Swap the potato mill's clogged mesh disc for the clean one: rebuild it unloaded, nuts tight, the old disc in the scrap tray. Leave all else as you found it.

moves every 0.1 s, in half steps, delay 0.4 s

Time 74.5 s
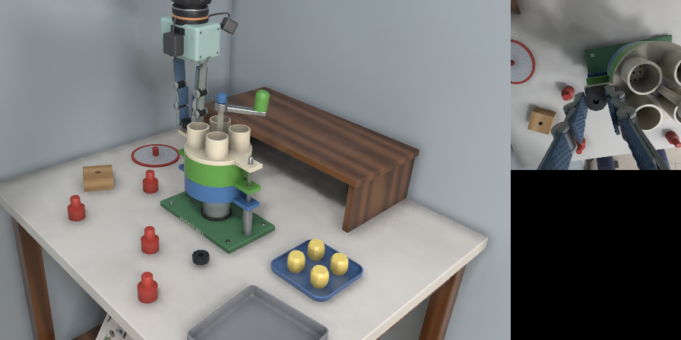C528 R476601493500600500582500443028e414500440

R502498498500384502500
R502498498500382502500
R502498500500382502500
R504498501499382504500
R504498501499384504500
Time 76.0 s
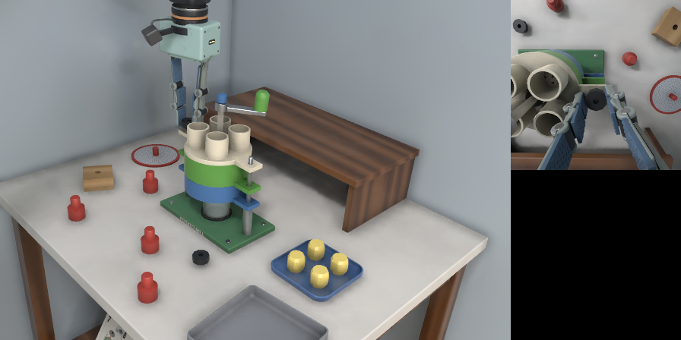C528 R476600492500600499405500531028e433497424

R501496504502382502500
R499496504501380504500
R500496502501382504500
R500496502500384502500
R500496502500382502500
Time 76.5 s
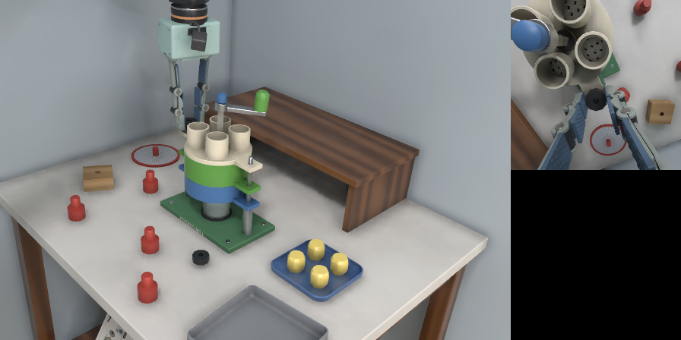C528 R476600492501600499422500437028e438498421

R500496502500380502500e534518483
R500494502500382502500
R500494502500384502500
R498498500500392502500
R500502498500432502500
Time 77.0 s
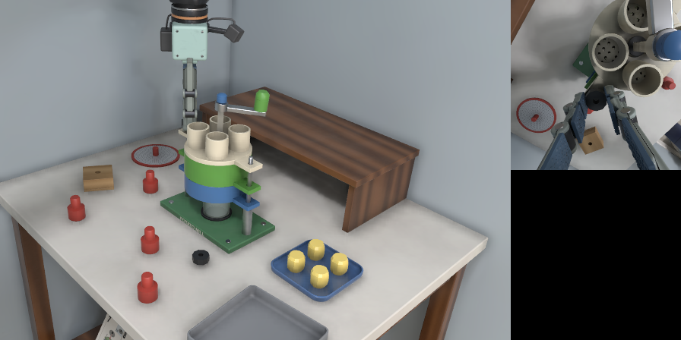C528 R476600492501600500522500402028e445500416

R500502500500476500500
R500502500500496500500
hold
hold
R500484500
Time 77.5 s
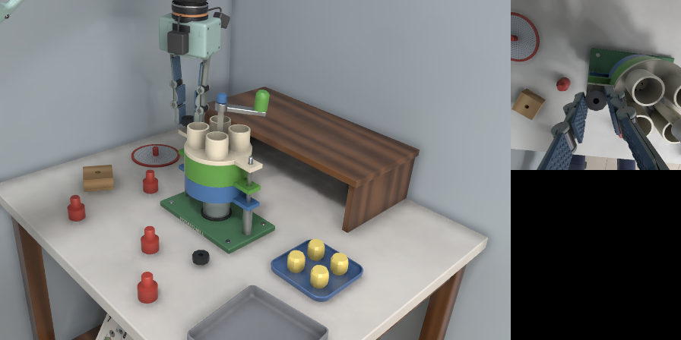C528 R476599493500600500592500461028e452505413

R497472503500508500500
R492474519500548500500
R484486535500590500500
R480504547498608498500
R477518548498612498500
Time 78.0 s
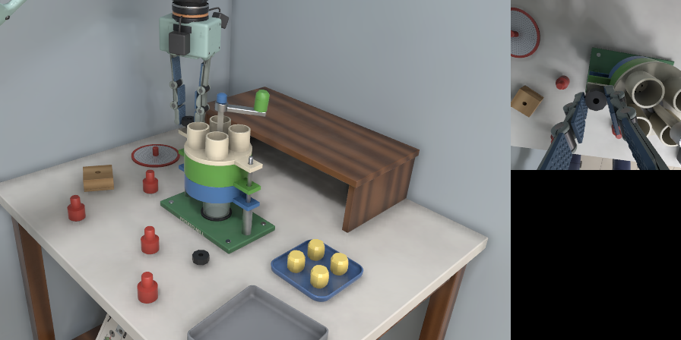C528 R476599493500600500593500463028e452504412

R478532544500612498500
R482538537500612498500
R485544532500614498500
R488550526500614498500
R492554519500612498500
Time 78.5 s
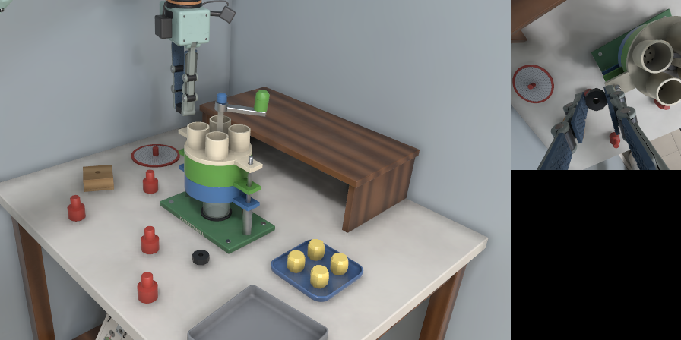C528 R472597502500600499541499409028e445504422

R495556515500612498500
R496556511500612498500
R496558509500614498500
R497558505500612498500
R497558503500610498500
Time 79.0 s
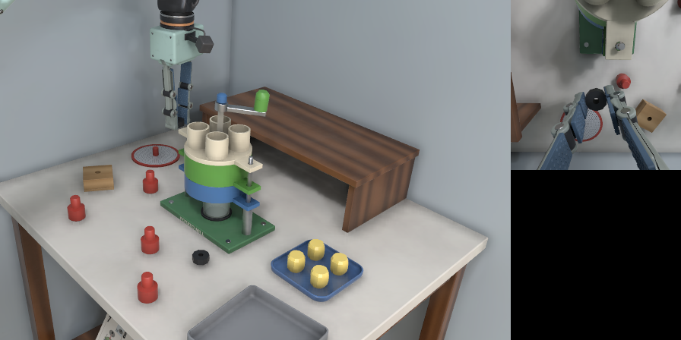C528 R468609510500600499441499419028e440509433

R497558503500612498500
R497558503500612498500
R500558502500614498500
R500554500502604498500
R500542500502564500500
